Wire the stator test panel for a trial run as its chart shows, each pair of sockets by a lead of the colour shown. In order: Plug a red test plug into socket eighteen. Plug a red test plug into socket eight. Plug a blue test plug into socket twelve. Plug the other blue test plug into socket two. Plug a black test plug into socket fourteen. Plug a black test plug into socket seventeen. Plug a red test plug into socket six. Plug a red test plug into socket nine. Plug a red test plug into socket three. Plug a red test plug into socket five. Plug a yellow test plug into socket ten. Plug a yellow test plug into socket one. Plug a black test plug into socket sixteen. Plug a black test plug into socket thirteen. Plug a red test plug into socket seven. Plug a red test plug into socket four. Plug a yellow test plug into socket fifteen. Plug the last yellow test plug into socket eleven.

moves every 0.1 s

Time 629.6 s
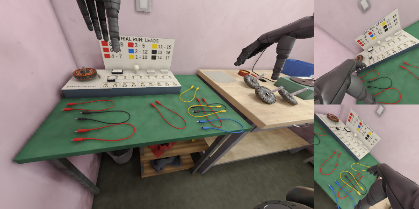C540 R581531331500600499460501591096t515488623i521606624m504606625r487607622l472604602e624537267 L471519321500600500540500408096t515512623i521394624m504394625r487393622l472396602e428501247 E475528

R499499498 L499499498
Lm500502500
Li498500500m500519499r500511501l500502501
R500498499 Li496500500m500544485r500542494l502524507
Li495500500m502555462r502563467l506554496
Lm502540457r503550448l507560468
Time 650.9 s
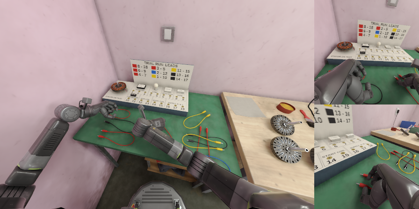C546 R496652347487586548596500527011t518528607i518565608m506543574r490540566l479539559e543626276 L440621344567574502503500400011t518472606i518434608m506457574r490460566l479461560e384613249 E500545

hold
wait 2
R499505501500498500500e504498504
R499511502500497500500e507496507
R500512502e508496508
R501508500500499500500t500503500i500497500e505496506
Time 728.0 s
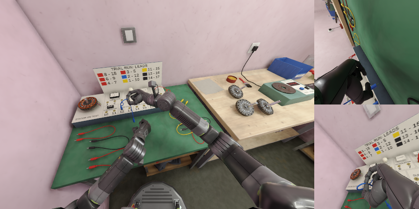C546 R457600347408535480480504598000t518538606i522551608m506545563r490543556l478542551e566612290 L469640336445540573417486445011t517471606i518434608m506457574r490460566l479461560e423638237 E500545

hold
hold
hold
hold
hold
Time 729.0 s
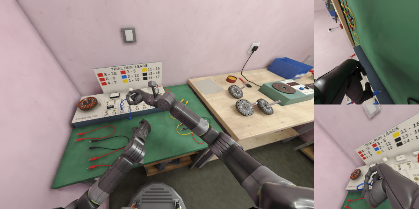C546 R457600347408535480480504598000t518538606i522551608m506545563r490543556l478542551e566612290 L469640336445540573417486445011t517471606i518434608m506457574r490460566l479461560e423638237 E500545

hold
hold
hold
hold
hold
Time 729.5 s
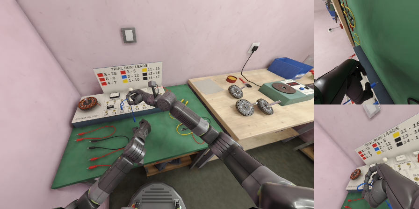C546 R457600347408535480480504598000t518538606i522551608m506545563r490543556l478542551e566612290 L469640336445540573417486445011t517471606i518434608m506457574r490460566l479461560e423638237 E500545

R501503499500499500500
R502508498
R502512497
R502513496
R501512497
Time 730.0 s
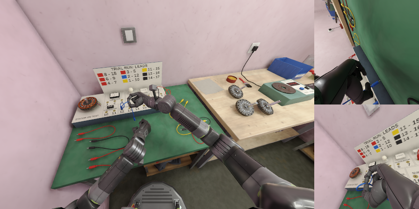C546 R457605346409535479479504598000t518538606i522551608m506545563r490543556l478542551e567613289 L469640336445540573417486445011t517471606i518434608m506457574r490460566l479461560e423638237 E500545

R501511497
R501508497
R501506498
R500503499
R500501499
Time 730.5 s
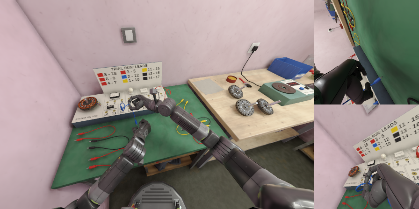C546 R458609346409535479479504598000t518538606i522551608m506545563r490543556l478542551e568615287 L469640336445540573417486445011t517471606i518434608m506457574r490460566l479461560e423638237 E500545

R500500499
hold
hold
hold
L496501504496502495500i500501500
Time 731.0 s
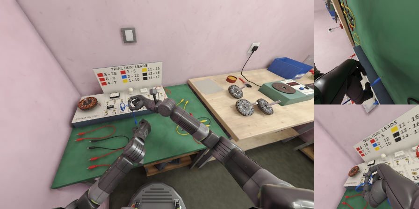C546 R458609345409535479479504598000t518538606i522551608m506545563r490543556l478542551e568615287 L469641336445541573417486446011t517471606i518434608m506457574r490460566l479461560e423638237 E500545

L492503509492504490500
L489505514490505487500
L488507517490505487500
L487508518489505487500
L487507518489505488500
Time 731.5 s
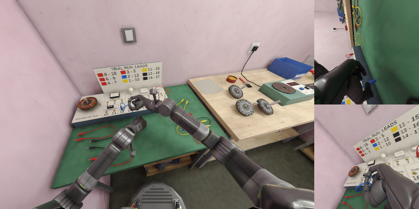C546 R458609345409535479479504598000t518538606i522551608m506545563r490543556l478542551e568615287 L464645343462563568411495454010t517471606i518435608m506457574r490460566l479461560e414634244 E500545

L489507516489506488500
L491507514490505488500
L494505511493503492500
L496504508
L498502505
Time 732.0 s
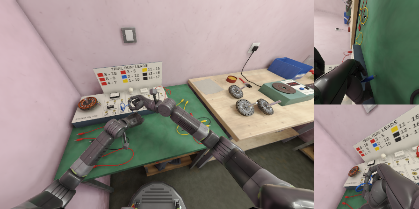C546 R458609345409535479479504598000t518538606i522551608m506545563r490543556l478542551e568615287 L461649349474575561409502459010t517471606i518435608m506457574r490460566l479461560e406629252 E500545

L500502502
hold
L501499499
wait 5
L502499499
hold
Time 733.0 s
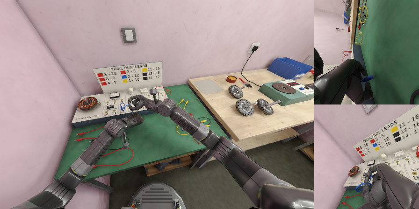C546 R458609345409535479479504598000t518538606i522551608m506545563r490543556l478542551e568615287 L461649350474575561409502459010t517471606i518435608m506457574r490460566l479461560e406629252 E500545

hold
hold
L499500502503501498500
L498501504506501497500t500498499i500503499m500500499r500500499
Lt500498500i500502500m500499500r499500500
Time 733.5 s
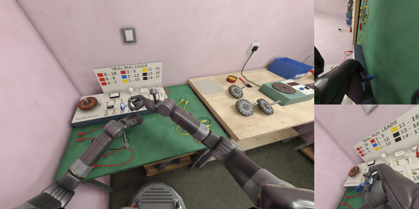C546 R458609345409535479479504598000t518538606i522551608m506545563r490543556l478542551e568615287 L461649351477573565408506460009t517471606i518436607m506457574r490460566l479461560e405629251 E500545

Lt500496500i500505500m500499500r499500500
L500499500t500496501m500500501r500500501
Li500505500
Lt500498500i500505500
Lt500498500i500505500
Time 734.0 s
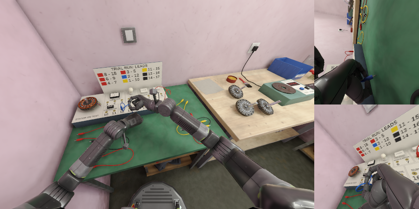C546 R458609345409535479479504598000t518538606i522551608m506545563r490543556l478542551e568615287 L461650351477572565408506460002t517466607i518442608m506457575r490460567l479461560e405629250 E500545

Lt500501499i500501499r500500499
Lt501496498i501505497m500500498r500500498l500500499
Lt501492496i502508495m500500497r500500497l501500497
Lt501490495i502510495m500500497r500500497
Lt501491496m500500497r500500497l501499497
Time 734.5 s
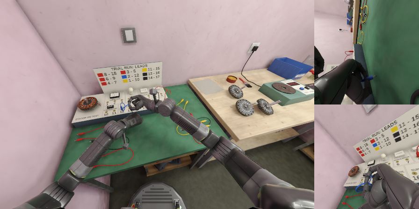C546 R458609345409535479479504598000t518538606i522551608m506545563r490543556l478542551e568615287 L461650351477572565408506460000t518465606i519444607m506457571r490460563l479461557e405629250 E500545

Lm500500497r500500497
Lm500500497r500500497l500500498
Lt501491496m500500497r500500497l500500498
hold
Rt500505497i499495496m500500501r500500501 Lm500500497r500499497l500499498
Rt500499499i498501498m500499505r500499504l501499503
Rt499492501i497510499m500499509r500498508l501497505 Lm500500497l500499498
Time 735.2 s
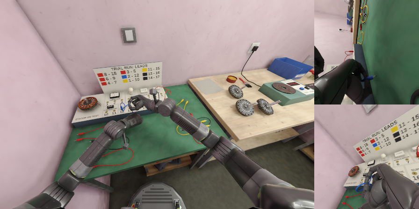C546 R458609345409535479479504598000t518538605i521552607m506544564r490542557l478541552e568615287 L461650351477572565408506460000t517465606i519444608m506456566r490459558l479459553e405629250 E500545

Rt499490501i498514500m500501507r500499506l500498504 Lm500499498r500499499
Rt500490502i497514501m500500506
Rt500496500i498506501r500500502l500500502
Rr500500502 Lm500499499r499499499l500499499
Ri500499500m500500501r500500502
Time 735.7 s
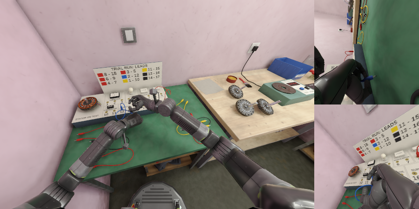C546 R458609345409535479479504598013t517528607i517567608m506544574r490541564l478539557e568615287 L461650351477572565408506460000t517465606i519444608m506455563r490458557l478459551e405629250 E500545

R504497500l501500502
R509494501r500499501
R519490503r500499501
R529487504l500500501
R541486505500501498500
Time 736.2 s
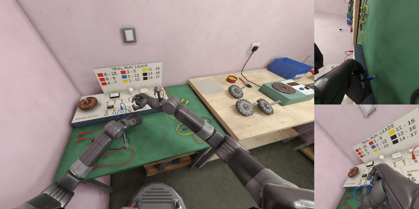C546 R464606347409535479480504598012t517528606i517566608m506544574r490540566l479539559e573613287 L461650351477572565408507460001t517465606i519444608m506455563r490458556l478458551e405629250 E500545

R554487505501502495500e542484495
R562492503502503493500e549483490
R566497501502504492500e550483484
R565504499502504492500e548485479 L501497499
R564506498502504492500 L500494499
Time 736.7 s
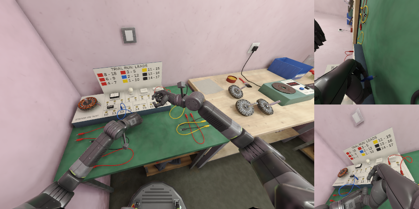C546 R494604348412546486486503599012t517528606i517566608m506544574r490540566l479539560e595606281 L461650351477572565408506460000t517465606i519444608m506455563r490458556l478458551e405629250 E500545

R563510496502504491500 L499490499
R563512495502504491500 L498484500
R563515494502504491500 L496477502496500501500
R562516493501504492500 L492469505487501503500
R562518493501504491500 L484464511481502504500
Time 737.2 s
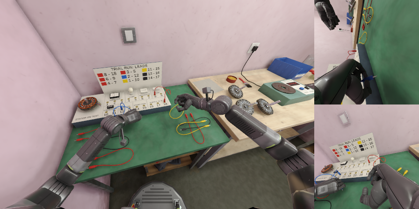C546 R525611346419558494494502600012t517528606i517566608m506544574r490540566l479539560e615598265 L459641352476576560408502460000t517465606i519444608m506455563r490458556l478458551e403626257 E500545

R561519493501504491500 L476462515479504504500
R555518493501504491500 L469466519482504504500
R546515493501504491500 L464470522486504503500
R535512494501504491500 L461477525490504502500
R523508496501504491500 L460483526495505501500
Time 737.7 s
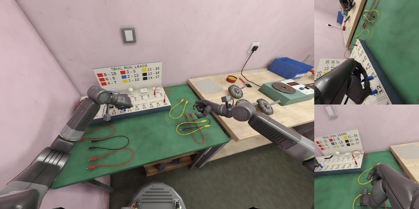C546 R551620343429570500501501600012t517528606i517566608m506544574r490540566l479539560e625588251 L444626361474588539406486468000t517465606i519444608m506455563r490458556l478458551e398610277 E500545

R514504497500504493500 L459487529501505501500
R506501498 L460490530507505501500
R503500499 L461492532513506501500
L463495535519506500500
L468501536524507500500
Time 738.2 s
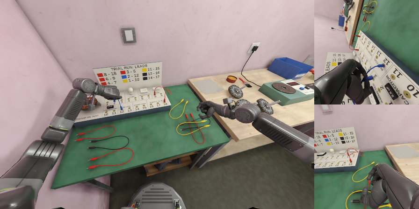C546 R555622343433574503504501600012t517528606i517566608m506544574r490540566l479539560e627585249 L425621378477582553404489476000t517465606i519444608m506455563r490458556l478458551e394604280 E500545

L473509538528507500500e505514491
L480516533532507500500
L489522522534507500500
L494523510528505500500
L497518503516502501500
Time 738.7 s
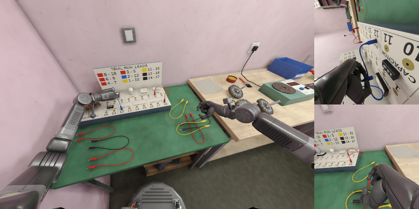C546 R555622343433574502504501600012t517528606i517566608m506544574r490540566l479539560e627585249 L417628393486547587401500485000t517465606i519444608m506455563r490458556l478458551e398614273 E500545

L499510501
L501505500
hold
L500500499
hold
hold
